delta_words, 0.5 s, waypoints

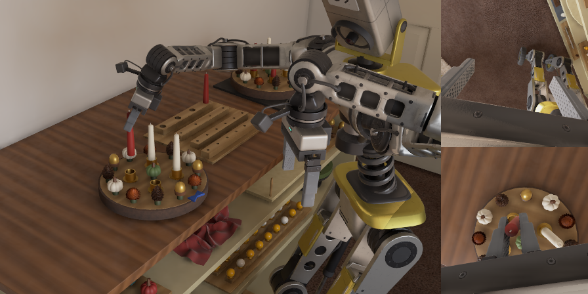R -218 715 1388, -43 90 4, 8 0 100, 16. L 158 558 884, 0 100 0, -18 0 98, 110. Base. Camera 914, 2 49 87, 100 -3 0

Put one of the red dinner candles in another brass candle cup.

R left 2 down 6 near 18 tipaway 0 close 15 L right 0 B500500500
